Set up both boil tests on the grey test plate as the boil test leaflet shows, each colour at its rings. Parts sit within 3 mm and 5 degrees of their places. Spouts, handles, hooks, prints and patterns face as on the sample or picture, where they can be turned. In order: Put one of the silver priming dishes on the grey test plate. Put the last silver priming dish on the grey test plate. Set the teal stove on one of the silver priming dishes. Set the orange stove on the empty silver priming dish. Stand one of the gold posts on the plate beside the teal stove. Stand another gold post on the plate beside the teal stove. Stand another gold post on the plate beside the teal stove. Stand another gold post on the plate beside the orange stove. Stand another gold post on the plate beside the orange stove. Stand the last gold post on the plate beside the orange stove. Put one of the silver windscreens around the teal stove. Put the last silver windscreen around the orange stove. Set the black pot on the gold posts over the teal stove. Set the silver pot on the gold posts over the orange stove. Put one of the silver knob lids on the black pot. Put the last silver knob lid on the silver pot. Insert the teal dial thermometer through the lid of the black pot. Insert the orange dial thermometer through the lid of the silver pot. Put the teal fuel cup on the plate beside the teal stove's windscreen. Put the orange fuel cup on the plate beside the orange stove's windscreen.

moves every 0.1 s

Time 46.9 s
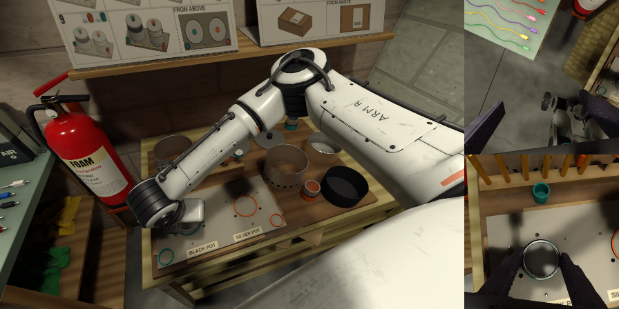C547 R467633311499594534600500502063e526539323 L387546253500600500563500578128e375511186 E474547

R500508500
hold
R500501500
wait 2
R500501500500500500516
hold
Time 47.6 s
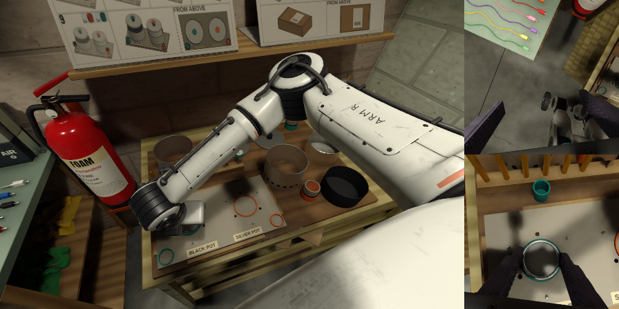C547 R467635311499594534600500502063e526540323 L387546253500600500563500578128e375511186 E474547

hold
hold
hold
hold
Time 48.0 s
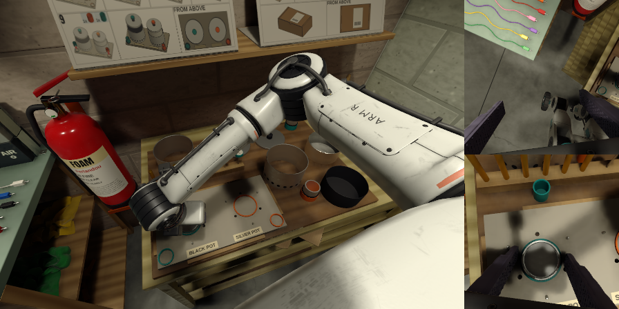C547 R467636311499594534600500502079e526540323 L387546253500600500563500578128e375511186 E474547

R500496500
R500489500
R499479503500499500500
R497470510501497500500e506477502
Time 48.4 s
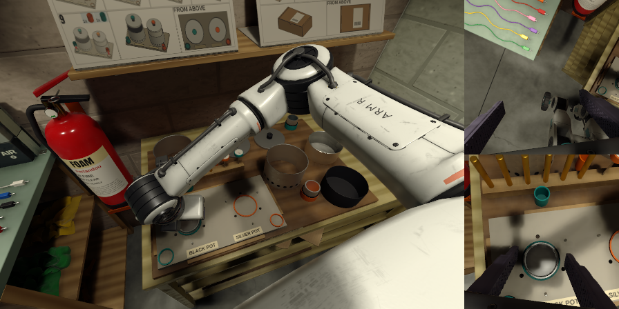C547 R467629312499594534600500503079e527537323 L387546253500600500563500578128e375511186 E474547

R497463517502493500500
R496458523503488500500
R497459527504484500500
R498466528504483501500
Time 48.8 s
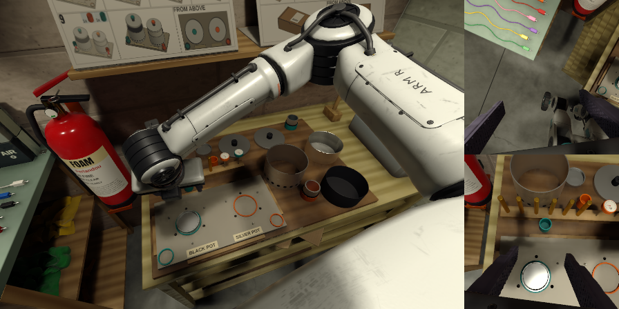C547 R466611322491592538597500523079e535525325 L387546253500600500563500578128e375511186 E474547

R499475529504482501500
R501482530505481501500e530488503
R502487530505482502500e530492502
R503492529504482502500e532498502
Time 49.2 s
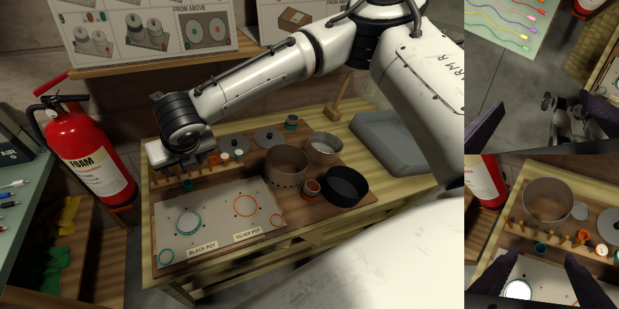C547 R466603335477589540587500550079e549520327 L387546253500600500563500578128e375511186 E474547

R503496528504481502500e533503502
R503499528504482503500e531505501
R503502527503482503500e530507500
R504504526503481503500e528509499
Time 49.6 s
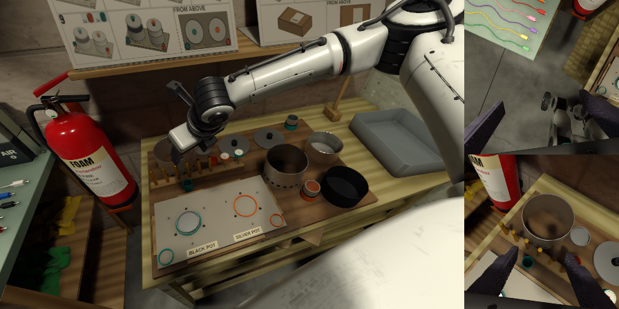C547 R467604348463586535569500572079e563522327 L387546253500600500563500578128e375511186 E474547

R504506525503481503500e525509498
R503507525503482504500e520510498
R503509525503482504500e518511498
R504511525503481504500
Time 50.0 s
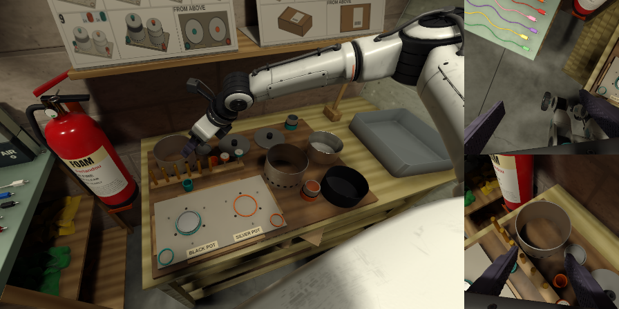C547 R469607359449582526546500589079e572526326 L387546253500600500563500578128e375511186 E474547

R504513525502481504500
R503514526502481504500
R502517528502481504500
R502522530502481504500e493545500
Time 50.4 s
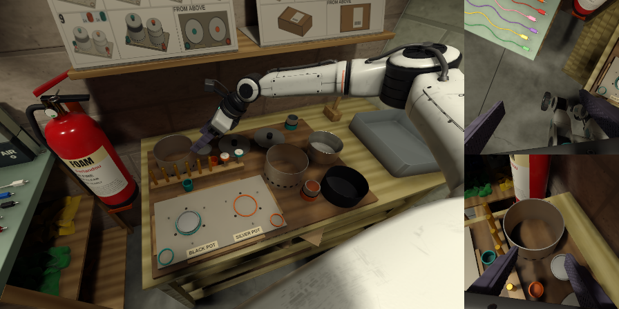C547 R470614371439578511519501598079e574537326 L387546253500600500563500578128e375511186 E474547

R501526528502483504500
R499529527501487504500
R497528526501490503500
R497526521501493501500
